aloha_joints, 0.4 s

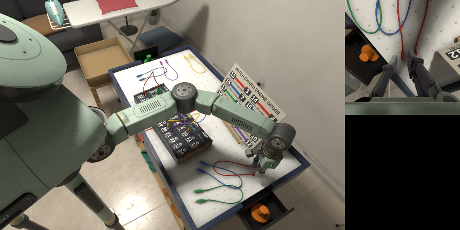R joints 14 94 89 71 86 93 148, 629 -476 823, 0 0 -100, 80 60 0, 26. Torso joints 605. Base. Camera 103 -459 1660, 47 41 -78, 66 -75 0
[0.243, 1.646, 1.551, 1.248, 1.504, 1.615, 2.575, 0.21, 0.605, 0.000, 0.000, 0.000]

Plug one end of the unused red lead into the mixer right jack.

[0.236, 1.603, 1.582, 1.262, 1.534, 1.571, 2.570, 0.21, 0.605, 0.000, 0.000, 0.000]
